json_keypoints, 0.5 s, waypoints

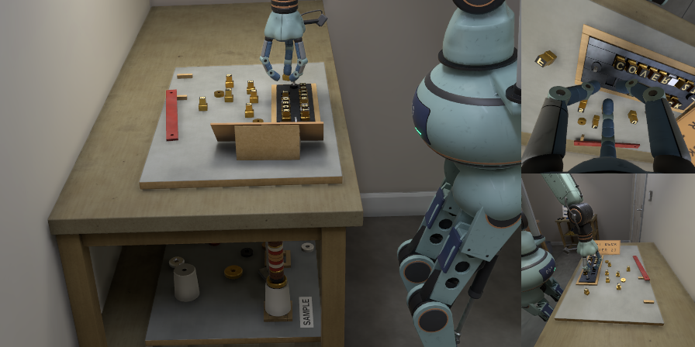R 392 -83 79, 1 0 -100, 19 98 0, 27, tips 0 -22 147, 18 11 146, -18 11 147. Base. Camera 390 1538 722, 4 -87 -49, -100 -2 -4
{"arm": {"points": [390.0, -83.6, 199.3, 387.0, -106.3, 79.2, 396.1, -60.4, 79.4], "thumb": [0.0, -21.9, 146.6], "index": [18.2, 10.6, 146.4], "middle": [-18.5, 10.7, 146.6]}, "base": [0.0, 0.0, 0.000]}

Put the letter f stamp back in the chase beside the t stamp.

{"arm": {"points": [386.4, -187.6, 195.9, 375.1, -208.9, 76.0, 400.6, -168.5, 75.9], "thumb": [0.0, -22.2, 146.6], "index": [18.9, 10.8, 146.4], "middle": [-19.0, 11.1, 146.6]}, "base": [0.1, 0.0, 0.000]}
